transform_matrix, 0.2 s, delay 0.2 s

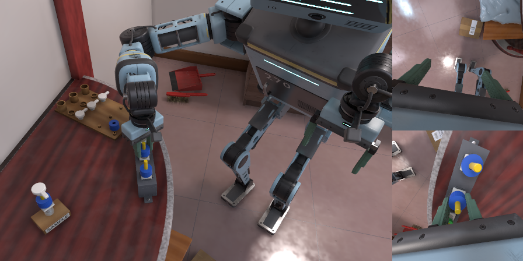R 539 -240 95, 0 -1 -100, 99 -11 1, 32. L 379 206 297, 0 0 -100, 0 -100 0, 110. Base. Camera 961 229 805, -59 -40 -70, -63 77 9
right matrix: 0.113 0.994 0.005 0.539 0.994 -0.113 -0.006 -0.240 -0.005 0.005 -1.000 0.095; gripper: 0.032
left matrix: 1.000 0.000 0.000 0.379 0.000 -1.000 0.000 0.206 0.000 0.000 -1.000 0.297; gripper: 0.110
base: 0.000 0.000 0.000

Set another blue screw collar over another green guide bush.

right matrix: 0.843 0.538 0.002 0.540 0.538 -0.843 0.000 -0.238 0.001 0.001 -1.000 0.094; gripper: 0.028
left matrix: 1.000 0.000 0.000 0.380 0.000 -1.000 0.000 0.206 0.000 0.000 -1.000 0.297
